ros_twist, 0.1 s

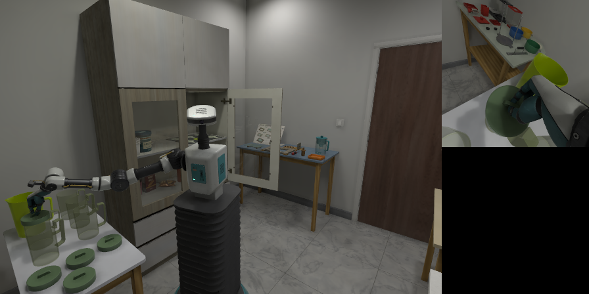R 523 -739 967, 23 6 -97, 19 -98 -2, 1, tips 15 34 124, 17 54 125, 6 45 63, -10 43 56, -22 42 51. Base. Camera 1105 601 1558, -88 -41 -23, -42 91 -1

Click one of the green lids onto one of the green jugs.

twist: {linear: {x: -0.005, y: 0.002, z: -0.031}, angular: {x: 0.00, y: 0.00, z: 0.00}}
gripper: {position: 0.000}
thumb: {thumb_x: 0.000, thumb_y: 0.011, thumb_z: -0.001}
index: {index_x: 0.000, index_y: 0.000, index_z: 0.000}
middle: {middle_x: 0.000, middle_y: 0.000, middle_z: 0.000}
ring: {ring_x: 0.000, ring_y: 0.000, ring_z: 0.000}
little: {little_x: 0.000, little_y: 0.000, little_z: 0.000}
cmd_vel: {linear: {x: 0.000, y: 0.000}, angular: {z: 0.00}}
